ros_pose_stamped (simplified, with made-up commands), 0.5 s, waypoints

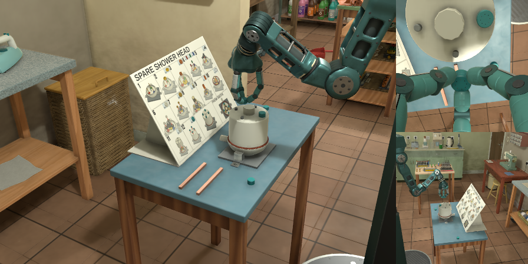R 401 -174 222, 0 0 -100, -18 98 0, 15, tips 0 -16 152, 13 7 152, -14 8 152. Base. Camera 725 985 766, -13 -87 -48, -99 17 -2
pose: {position: {x: 0.4014, y: -0.1745, z: 0.2219}, orientation: {x: 0.090, y: -0.996, z: 0.000, w: 0.001}}
gripper: {position: 0.0151}
thumb: {thumb_x: 0.0000, thumb_y: -0.0162, thumb_z: 0.1516}
index: {index_x: 0.0127, index_y: 0.0073, index_z: 0.1520}
middle: {middle_x: -0.0144, middle_y: 0.0083, middle_z: 0.1518}
base: {forward: 0.0000, left: 0.0000, turn_left: 0.000}

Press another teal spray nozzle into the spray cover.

pose: {position: {x: 0.4013, y: -0.1745, z: 0.1934}, orientation: {x: 0.087, y: -0.996, z: -0.001, w: 0.000}}
gripper: {position: 0.0146}
thumb: {thumb_x: 0.0000, thumb_y: 0.0086, thumb_z: 0.1369}
index: {index_x: -0.0173, index_y: -0.0117, index_z: 0.1280}
middle: {middle_x: 0.0155, middle_y: -0.0096, middle_z: 0.1289}
base: {forward: 0.0010, left: 0.0000, turn_left: 0.001}
